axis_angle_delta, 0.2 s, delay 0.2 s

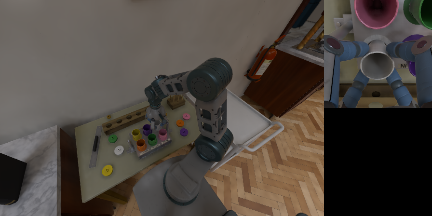R 405 -62 102, -2 0 -100, 72 69 -1, 38, tips 0 -31 157, 29 0 157, 0 27 158, -29 0 157. Base. Camera 8 125 753, 57 -32 -76, -49 -87 0

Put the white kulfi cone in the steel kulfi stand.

position: 0.0 0.0 -0.4; rotation: 0.18 -0.98 0.02 0.1; gripper: 2.4; thumb: 0.0 0.0 0.0; index: 0.0 0.0 0.0; middle: 0.0 -0.1 0.0; ring: 0.1 0.0 0.0
base: 0.0 0.0 0.0
